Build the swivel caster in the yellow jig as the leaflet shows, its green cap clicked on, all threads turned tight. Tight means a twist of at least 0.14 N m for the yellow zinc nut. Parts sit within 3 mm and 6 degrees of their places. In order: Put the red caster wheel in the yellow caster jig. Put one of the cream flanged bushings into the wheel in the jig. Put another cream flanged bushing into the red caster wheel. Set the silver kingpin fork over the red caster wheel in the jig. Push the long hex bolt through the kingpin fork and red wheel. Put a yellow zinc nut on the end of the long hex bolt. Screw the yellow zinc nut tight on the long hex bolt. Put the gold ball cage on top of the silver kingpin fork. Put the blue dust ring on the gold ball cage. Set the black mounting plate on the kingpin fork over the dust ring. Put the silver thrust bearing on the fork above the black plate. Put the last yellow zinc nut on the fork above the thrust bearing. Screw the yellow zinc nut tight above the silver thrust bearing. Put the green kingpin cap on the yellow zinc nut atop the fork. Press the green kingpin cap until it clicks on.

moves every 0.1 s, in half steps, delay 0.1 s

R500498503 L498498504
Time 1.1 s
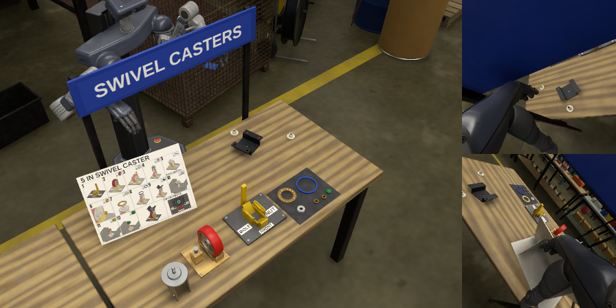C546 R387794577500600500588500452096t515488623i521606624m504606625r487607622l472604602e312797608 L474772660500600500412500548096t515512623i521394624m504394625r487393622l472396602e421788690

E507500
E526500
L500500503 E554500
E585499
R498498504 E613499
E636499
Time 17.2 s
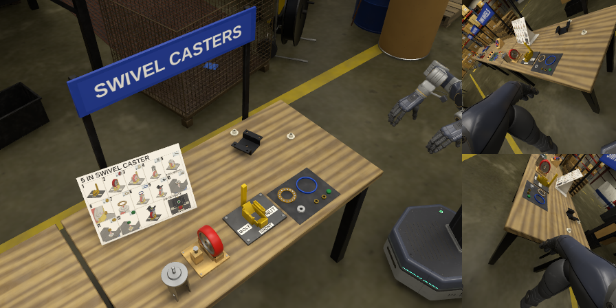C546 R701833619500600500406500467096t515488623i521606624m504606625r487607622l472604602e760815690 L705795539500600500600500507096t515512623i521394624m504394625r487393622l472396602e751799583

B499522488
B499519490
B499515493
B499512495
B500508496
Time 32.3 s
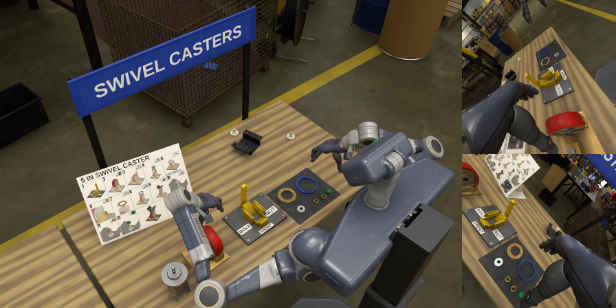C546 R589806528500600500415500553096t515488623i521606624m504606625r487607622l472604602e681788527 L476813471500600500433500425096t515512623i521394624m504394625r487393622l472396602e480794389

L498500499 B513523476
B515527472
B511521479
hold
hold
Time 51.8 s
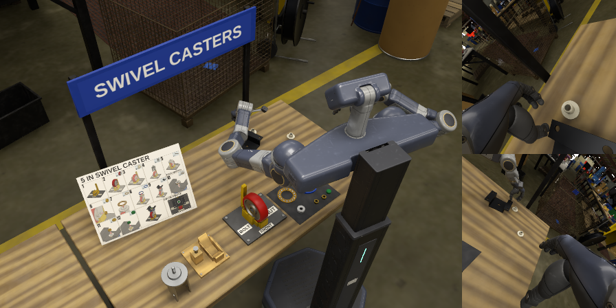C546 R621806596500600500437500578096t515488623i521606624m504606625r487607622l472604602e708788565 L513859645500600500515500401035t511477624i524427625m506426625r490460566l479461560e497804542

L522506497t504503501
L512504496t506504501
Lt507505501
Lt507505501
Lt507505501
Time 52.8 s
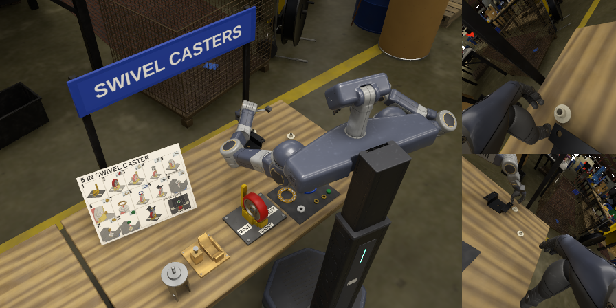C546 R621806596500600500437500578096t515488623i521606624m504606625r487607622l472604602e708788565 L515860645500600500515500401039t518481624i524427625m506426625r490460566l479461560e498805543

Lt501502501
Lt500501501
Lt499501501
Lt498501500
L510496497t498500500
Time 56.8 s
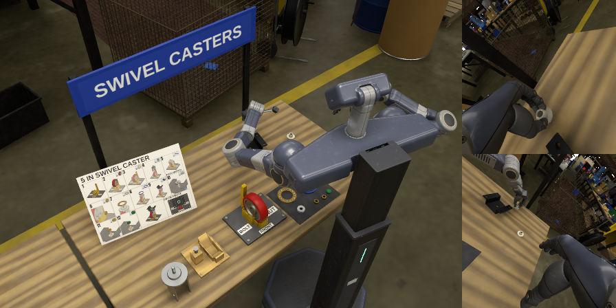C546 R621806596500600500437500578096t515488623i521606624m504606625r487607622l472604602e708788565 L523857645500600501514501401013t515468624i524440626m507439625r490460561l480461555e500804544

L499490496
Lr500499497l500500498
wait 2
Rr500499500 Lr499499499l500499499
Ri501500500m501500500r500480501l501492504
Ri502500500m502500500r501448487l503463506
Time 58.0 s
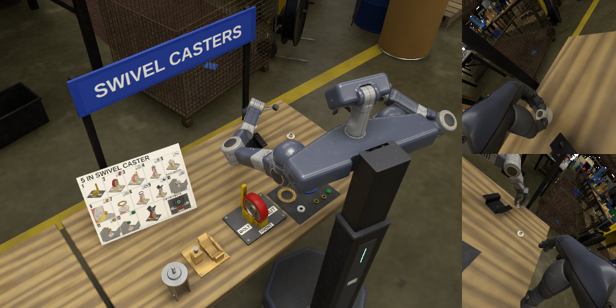C546 R621806596500600500437500578096t515488623i524605624m506606625r490541570l479538565e708788565 L523856645500600500514500401013t515468624i524440626m507439625r490458556l478459551e499803544

Rr500500498l500501497
Rr500500498l500500498 L501498498e495482507
Rr500500498 Le490464511
Rr500500498 Le488456510
Le491454512
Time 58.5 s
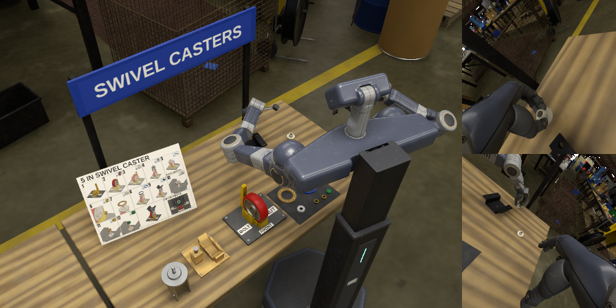C546 R621806596500600500437500578096t515488623i524605624m506606625r490540567l479539560e708788565 L524857645500600500514500401013t515468624i524440626m507439625r490458556l478459551e497797546

Lt502486495r500499500l500499500e495454513
Le498458512
L499498497
hold
hold
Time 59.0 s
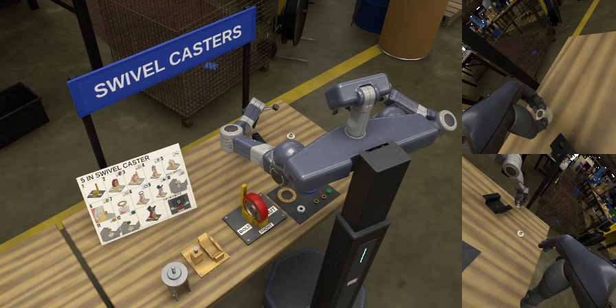C546 R621806596500600500437500578096t515488623i524605624m506606625r490540567l479539559e708788565 L523856645500600501514501401013t516468624i524440626m507439625r490457556l478458551e496788547

L503490486499488491500e493494495
L506480472499476480500e480490484
L508470460496464469500
L511464453497456461500
L513462447496452458500
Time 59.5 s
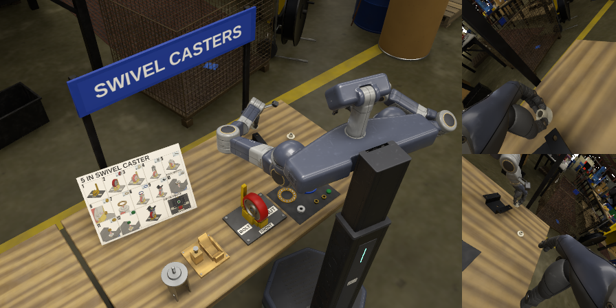C546 R621806596500600500437500578096t515488623i524605624m506606625r490540567l479539559e708788566 L526850637522598502538493408013t516468624i524440626m507439625r490457556l478458551e490787542

L513462445494452457500e468504459
L516462444494450457500e471508457
L516464444495450456500e471510456
L516464444493452455500e476518455
L516462444489454455500e480518456
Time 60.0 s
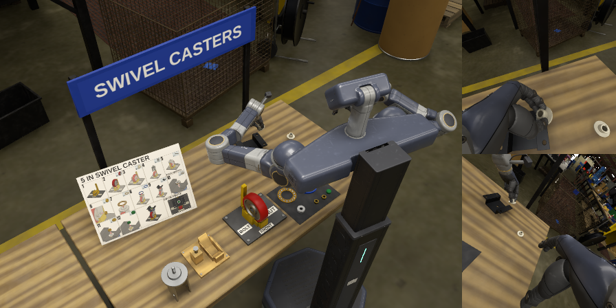C546 R621806596500600500437500578096t515488623i524605624m506606625r490540567l479539559e708788565 L531841624553584514567470432013t516468624i524440626m507439625r490457556l478458551e481790529

L517462442484458451500e483520458
L517462442480462450500e485520458
L518464445476468449500e490522462
L518464445473474445500e494526464
L518464445471478445500e496528464
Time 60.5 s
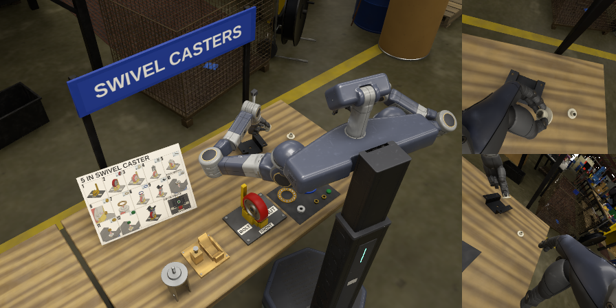C546 R621806596500600500437500578096t515488623i524605624m506606625r490540567l479539559e708788565 L537830610578556526562429467013t516468624i524440626m507439625r490457556l478458551e478796517

L517466447469478444500e500530466
L519466447469480444500
L520466445469482444500
L519468447470482447500
L518470451473482452500
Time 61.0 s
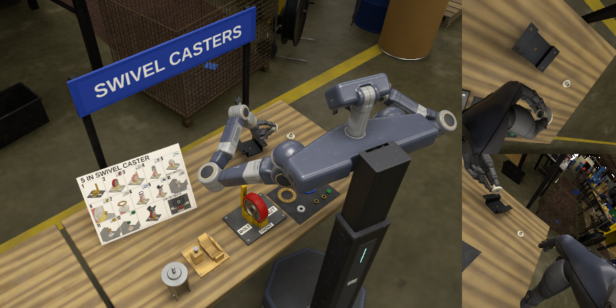C546 R621806596500600500437500578096t515488623i524605624m506606625r490540567l479539559e708788565 L543818594593515535515401504013t516468624i524440626m507439625r490457556l478458551e479807506

L516476463479488463500
L511484474486492474500e506518477
L505492485492496487500
hold
hold
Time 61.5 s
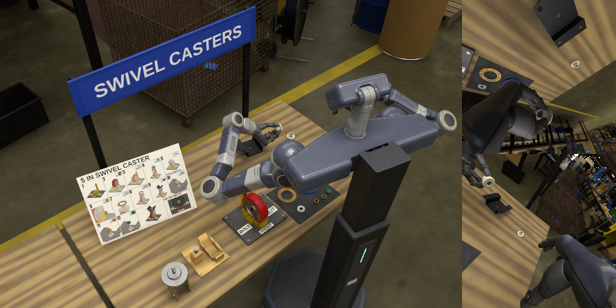C546 R621806596500600500437500578096t515488623i524605624m506606625r490540567l479539559e708788566 L545813588591500541493402516013t516468624i524440626m507439625r490457556l478458551e480811500

Lt502487496i498508497
hold
hold
hold
L501500498
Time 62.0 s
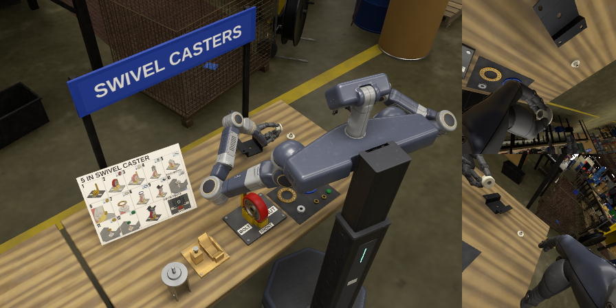C546 R621806596500600500437500578096t515488623i524605624m506606625r490540567l479539559e708788566 L545813588591501541493402516013t516468624i524440625m507440625r490457556l478458551e480811500

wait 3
B498502501
B491507505
B482514512
Lt500486496 B472521518
L496496488 B464527522
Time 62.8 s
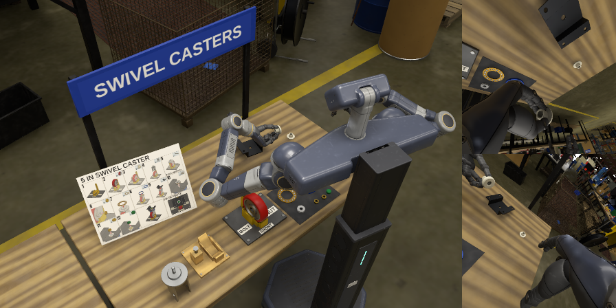C546 R616806589500600499435500576096t515488623i524605624m506606625r490540567l479539559e703788560 L541814578590501543493402516013t516468624i524440625m507440625r490457556l478458551e478811487

B457531526
B452534529
B450537531
B449537531
B450536530
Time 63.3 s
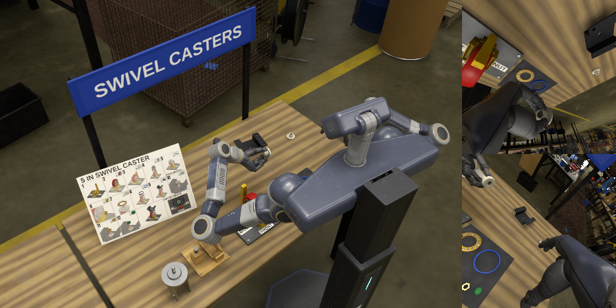C546 R601806560500600500428500569096t515488623i524605624m506606625r490540567l479539559e690788539 L527813542585501552491402515013t515469624i524441625m507440625r490457556l478458551e474811441

B453534529
B458531526
B464527522
B472521518
L502500504500500500500 B481514512
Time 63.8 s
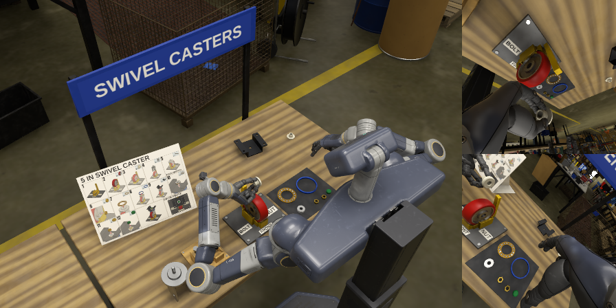C546 R588806530500600500421500561096t515488623i524605624m506606625r490540567l479539559e680788521 L517813505580500561490402514013t515469624i524441625m507440625r490457556l478458551e474811403

B491507506
hold
hold
hold
hold
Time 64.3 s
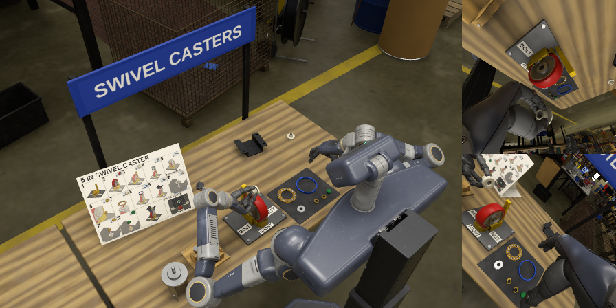C546 R587806527500600499420500560096t515488623i524605624m506606625r490540567l479539559e679788519 L515814501579500562489402514013t515469624i524441625m507440625r490457556l478458551e474811399

hold
hold
hold
hold
R487504498488506507500t500505501i500492501m500495500 L512510511
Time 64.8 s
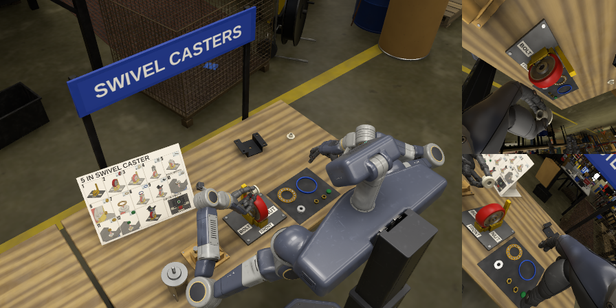C546 R587806526500600500420500560096t515488623i524605624m506606625r490540567l479539559e679788518 L515813500579500562489402514013t515469624i524441625m507440625r490457556l478458551e474811399

R469508496473512515500t500512501i500485501m500488500 L524520519
R453512495460516523500i500486501m500488500 L525524520500498500500
R443516495451520529500t500513500i500489500m500488500 L520520516
R438518492447522532500t500513500i500490500m500488500e472562498 L513510509
R436520490447524532500t500507500i500496500m500489500
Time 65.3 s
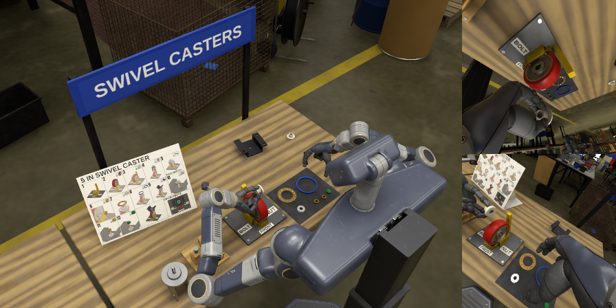C546 R572810524475590463430509571068t515505624i524586626m506590625r490540567l479539559e672801520 L521819505578500563489402514013t515469624i524441625m507440625r490457556l478458551e475814403

R436520490447524532500t500506500i500496500m500495500
R436522490446524533500i500499500
R436524490446524533500t500510500i500495500m500497500r500500498l500500499
R436524488447524532500t500503500i500499500m500498500r500500499l501500500e463578451
R436524488447524532500t500509499i500495499m500494499r500500498l500500499e462574442 L501500498
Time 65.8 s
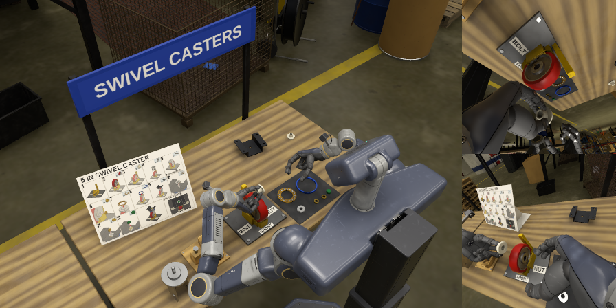C546 R555814521444553436440527575054t515514624i524581626m506583625r490540566l479539559e663823511 L521819505578500563489402514013t515469624i524441625m507440625r490457556l478458551e475814403

R435524485447524532500t500497500i500501500m501500500r500500501l500500501
R433524481448522530500
R434520477455520527500
R445512474472514517500m500501500
R459506475488506507500
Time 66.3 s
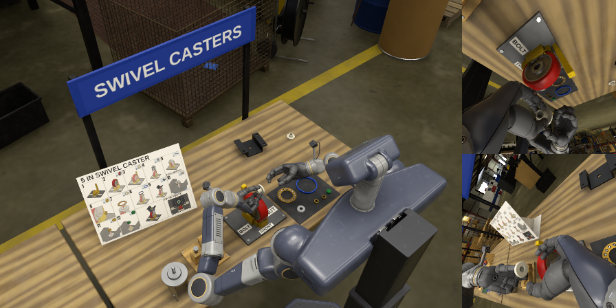C546 R534818516422502437445546569055t515512624i524582626m507582625r490540566l478539560e649841492 L521819505578500563489402514013t515469624i524441625m507440625r490457556l478458551e475814403

R480502484496502502500t500499500
hold
R504498498
hold
hold
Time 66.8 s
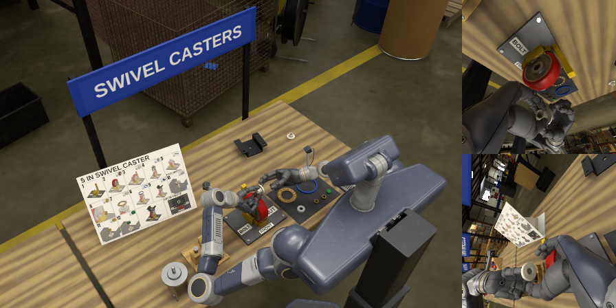C546 R531819514422500438445547569056t515511624i524582626m507582625r490540566l478539560e647842491 L521819505578500563489402514013t515469624i524441625m507440625r490457556l478458551e475814403

R501500498
hold
R503502499
hold
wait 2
R491496489e498498511
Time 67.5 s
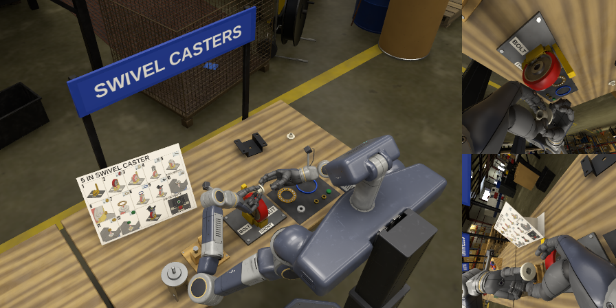C546 R531819514422500438445547569056t515511624i524582626m507582625r490540566l478539560e647842490 L521819505578500563489402514013t515469624i524441625m507440625r490457556l478458551e475814403

R477494480
R476496479500502500500
R481498482
R486498485
R491498492
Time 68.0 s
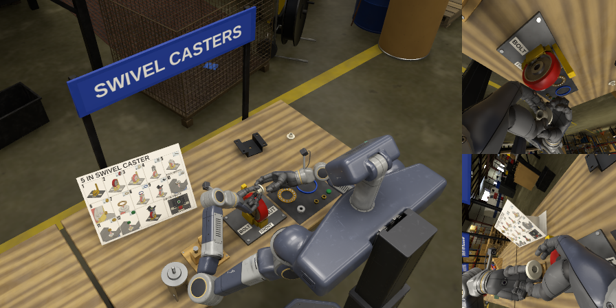C546 R525818509421500438446547569056t515511624i524582626m507582625r490540566l478539560e644843492 L520819505578500563489402514013t515469624i524441625m507440625r490457556l478458551e475814403

R498498496
hold
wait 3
R501500498t500505500i500496500m500496500
Ri500495500m500495500
Rt500505500i500495500m500495500
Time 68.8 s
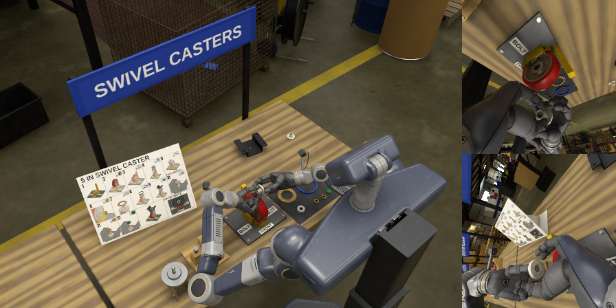C546 R525818509421500438446547569050t515514624i524579626m506579625r490540566l478539560e643843492 L521819505578500563489402514013t515469624i524441625m507440625r490457556l478458551e475814403

Rt500504500i500495500m500495500
Rt500504500i500494500m500495500
Rt500504500i500494500m500495500
Rt500504500i500494500m500495500
Rt500504500i500494500m500495500
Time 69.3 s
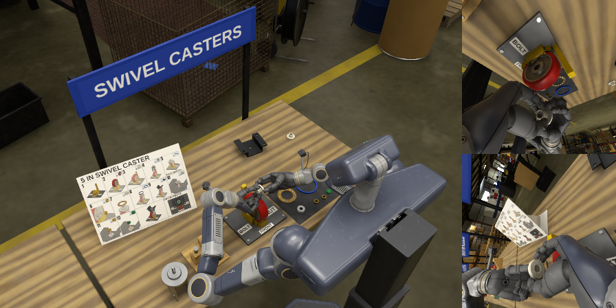C546 R525818509421500438446547569036t515520625i524570626m506571626r490540566l478539560e643843492 L521819505578500563489402514013t515469624i524441625m507440625r490457556l478458551e475814403

Rt500499500i500498500m500499500
Rt500505499i499497499m500498499r500500499l500500499
Rt501511498i499495498m500496498r500500497l501500497 Lt503486496
Rt501515497i499493498m500494498
Rr500500497 Lt502489497i499505498m499505498
Rt501514497i499492498m500493498r500500497l501501497 Lt500496499i500502499m500502499
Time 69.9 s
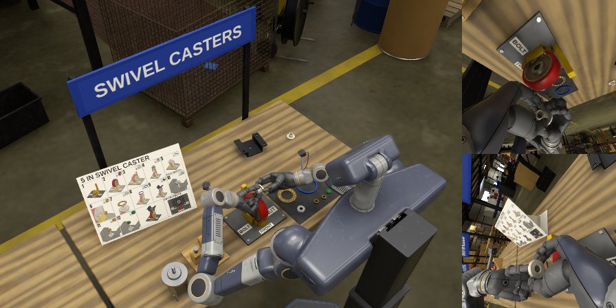C546 R525818509421500438446547569034t515522624i524569625m507571625r490540563l479539557e643843492 L521819505578500563489402514013t516469624i524441625m506440625r490457556l478458551e475814403

Rr500500497 Lt499501500i500499500m500499500
Rr500500497 Lt499502500i500498500m501498500
Rr500500497l500500498 Lt500503500i500497500m500496500
Lt500504500i500496500m500496500
Rr500501497l500500498 Lt500506500i500491500m500492500r500501502l501502502
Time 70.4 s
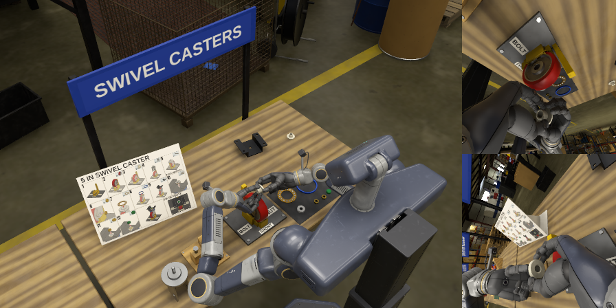C546 R525818509421500438446547569033t515522624i524569625m507571625r490540559l479540553e643843492 L521819505578500563489402514020t515472624i524438625m507436625r490457556l478458551e475814403

Lt500504500i500491500m500494500r500502506l500501503
Li500495500r500501505l501502506
Rr499501499l500501499 Lr500501503l500501504
L498498496r500500502
L482498483r500500502l500500502
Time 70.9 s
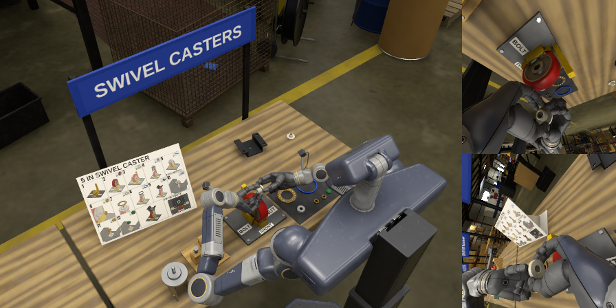C546 R525818509421500438446547569033t515522624i524569625m507571625r490541557l478541552e643843492 L520819505578500562489402514031t515476624i524430625m507430625r490459562l478461557e475814402

R504500501r500501499l500501499 L467498470r500500502
R517504511502500501500 L462500467r500500502
R530514523503500502500 L467500470r500500502l500500501e501496474
R532540531508498503500 L482498483
R527568535513498506500 Lr500500502l500500501
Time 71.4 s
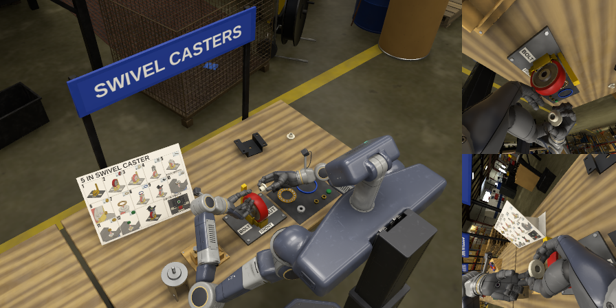C546 R529823513422501438445544571033t515522624i524569625m507571625r490542556l478542551e647843489 L512819498578500563489402514031t515476624i524430625m507430625r490459565l478460559e476814396

R521584533515498510500 Lr500501501
R512590528518498512500e503504471 L503500499
R502588516521498515500e498502484
R492580504520498514500e493502493
R486558495515500510500e492502502
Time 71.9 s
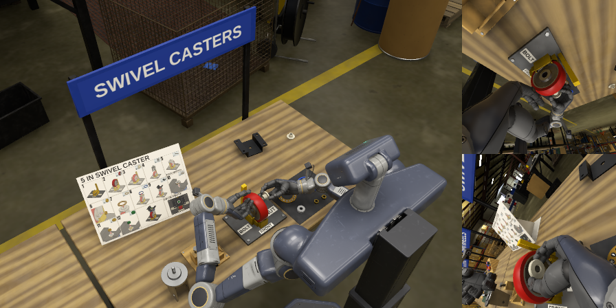C546 R531847520422502437439525575033t515522624i524569625m507571625r490542556l478542551e647843482 L512819498578500563489402514031t515476624i524430625m507430625r490460566l478460559e476814396

R485534490509500504500e495502507
R491516492504500501500e498500506
hold
R502498497
hold
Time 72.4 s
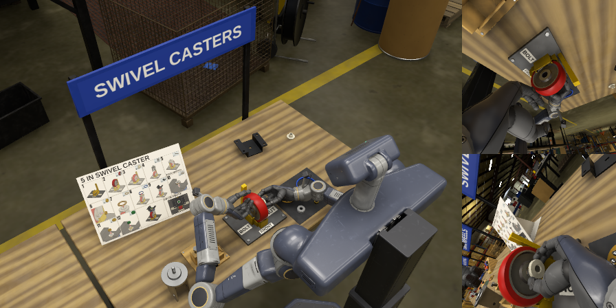C546 R529852518422503437439521576033t515522624i524569625m507571625r490542556l478542551e647844483 L512819498578500563489402514031t515476624i524430625m507430625r490460566l478460559e476814396

R501498498
R496498495e499500504
R492498490501502503500e502498508
R489498488e502498511
R487498487500500500500e499498512
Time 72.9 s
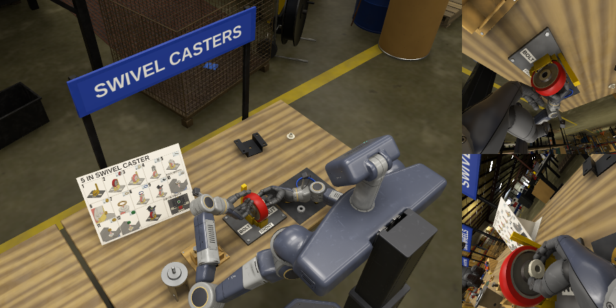C546 R527851517422502438439520577033t515522624i524569625m507571625r490542556l478542551e648843485 L512819498578500563489402514031t515476624i524430625m507430625r490460566l478460559e476814396

Re497498508
hold
hold
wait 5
Rt500507499i500496499m500497499
Rt500499500i500499500m500499500
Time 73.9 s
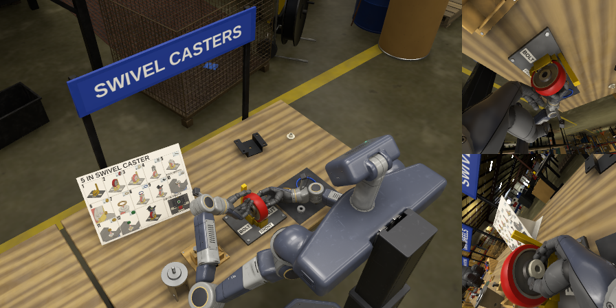C546 R526851516422502438439521577033t515522624i524569625m507570625r490542556l478542551e648843485 L512819498578500563489402514031t515476624i524430625m507430625r490460566l478460559e476814396

Rt500499500i500502500m500502500
Rt500498500i500503500m500503500
Rt500497500i500504500m500504500
R502498497t500495500i500507500m500506500r500499502l500499501
Rt500497500r500497503l501497503
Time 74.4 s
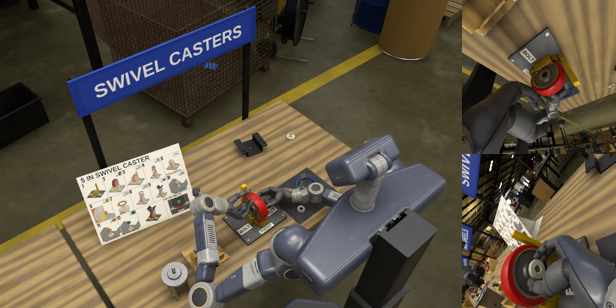C546 R526851516422502437439521577041t515518624i524573625m507574625r490542556l478542551e648843485 L512819498578500563489402514031t515476624i524430625m507430625r490460566l478460559e476814396

Rr500499506l501498505
hold
Rr500500503l500500502
R511500502r500500502l500500503
R525500510r500500502
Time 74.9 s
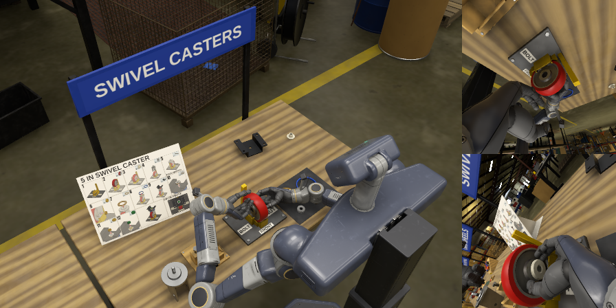C546 R527851516422502438439521577048t515515624i524578625m507578625r490540562l478539556e648843485 L512819498578500563489402514031t515476624i524430625m507430625r490460566l478460559e476814396

R534496499m499501501r500500502l500500503e529488503
R536490476r500500502e549478507
R524490465r500500502e542478507
R504494473m500499500e518488510
R493498486e502496511
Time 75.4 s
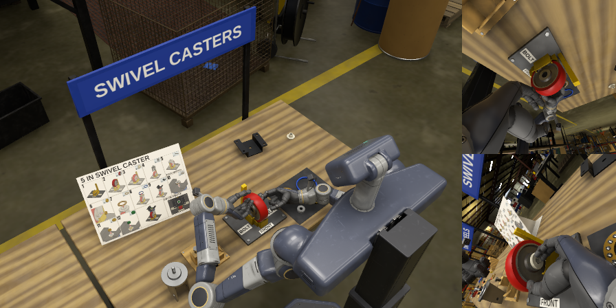C546 R533850512422502438439521577048t515515624i524578625m506579626r490540565l478539559e657838486 L512819498578500563489402514031t515476624i524430625m507430625r490460566l478460559e476814396

Re497500508
R499500497
hold
Rm500501500
Re495504494
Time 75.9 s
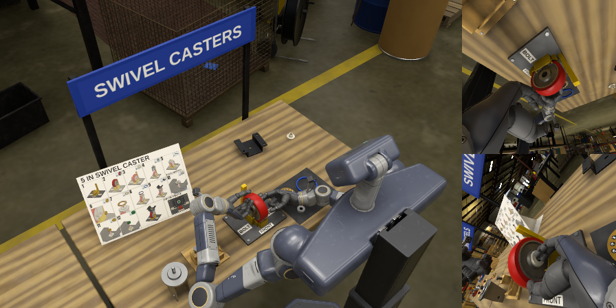C546 R532850511422502438439521577048t515515624i524578625m506578625r490540566l478539559e657838487 L512819498578500563489402514031t515476624i524430625m507430625r490460566l478460559e476814396

Re490510483
Re485512475
R503498499i499501500e487510479
R511498505e499500494
R520492514e516488516
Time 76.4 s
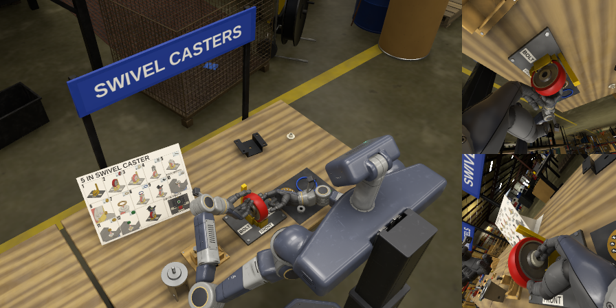C546 R533850512422502437439521577048t515515624i523578625m506579625r490540566l478539559e656840483 L512819498578500563489402514031t515476624i524430625m507430625r490460566l478460559e476814396

R530474523e533474537
R535450526503498499500e547460552
R536420522506498495500
R538406516515496489500
R551420513530492477500
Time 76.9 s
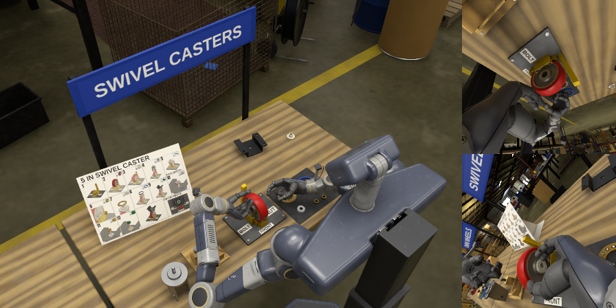C546 R543832518424514436438518577048t515515624i523579625m506579625r490540566l478539559e669826498 L512819498578500563489402514031t515476624i524430625m507430625r490460566l478460559e476814396

R561440513541488468500
R564454512546486464500
R564464510549484463500e541362543
R564466510550484462500e531366526
R563466507549486461500e523376509
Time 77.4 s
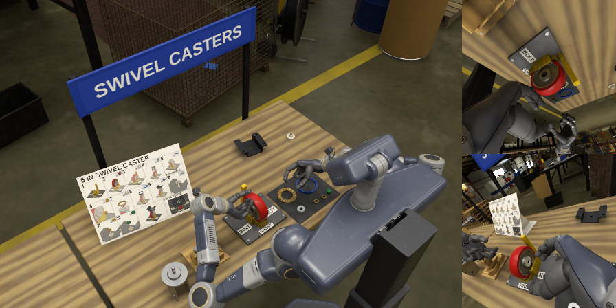C546 R560823522444561444433507574048t515515624i523579625m506579625r490540566l478539559e683788513 L512819498578500563489402514031t515476624i524430625m507430625r490460566l478460559e476814396

R563468507548486462500e519390494
R562470506548484462500e516412484
R562470506550484462500
R562470506549486463500
R558474503544486464500e506438470
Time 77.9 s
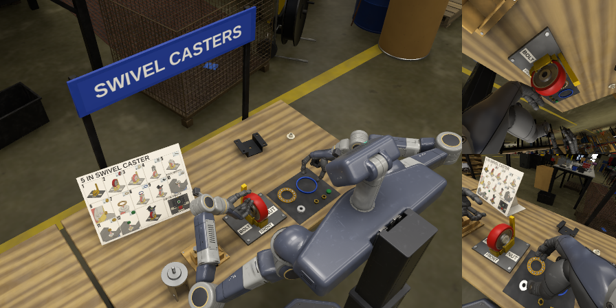C546 R579816525480595477425500566048t515515624i523579625m506579625r490540566l478539559e687762507 L512819498578500563489402514031t515476624i524430625m507430625r490460566l478460559e476814396

R549478502539488468500e504470481
R537484503530490477500e503490488
R525490502520494485500e503502495
hold
R504498498
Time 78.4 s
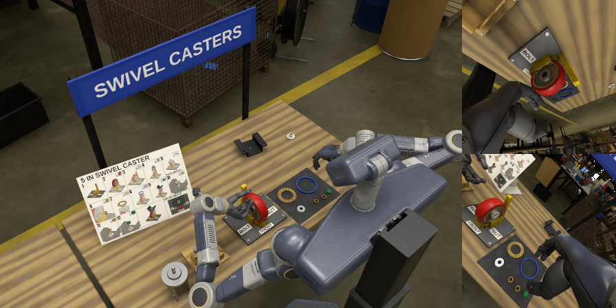C546 R588812527500600500420500560048t515515624i523579625m506579625r490540566l478539559e688759503 L512819498578500563489402514031t515476624i524430625m507430625r490460566l478460559e476814396

hold
hold
Re497506505
Re498528513
Re498546518
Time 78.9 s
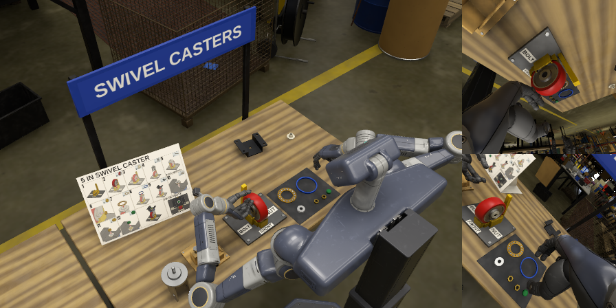C546 R588812527500600500420500560048t515515624i523579625m506579625r490540566l478539559e688762504 L512819498578500563489402514031t515476624i524430625m507430625r490460566l478460559e476814396

Re496542519
Re496524509
hold
R499498497
hold
